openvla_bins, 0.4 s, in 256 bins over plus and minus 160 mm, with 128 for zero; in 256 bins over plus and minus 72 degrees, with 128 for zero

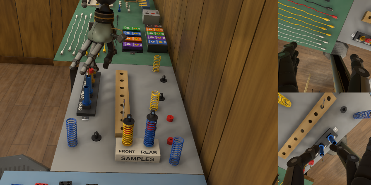R -126 -90 946, -12 89 44, -61 28 -74, 24, tips 0 -22 145, 23 102 130, 0 20 147, -23 102 130. L -247 -409 1248, -8 83 55, 27 55 -79, 126, tips 0 76 145, 23 -74 147, 0 -74 147, -23 -74 147. Base. Camera 1451, 8 -83 -55

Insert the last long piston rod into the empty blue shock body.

175 169 93 132 127 130 50 128 128 128 128 129 127 128 128 128 128 129 127 129 128 127 128 128 128 255 128 128 128 128 128 128 128 128 128 128 128 128 128 128 128
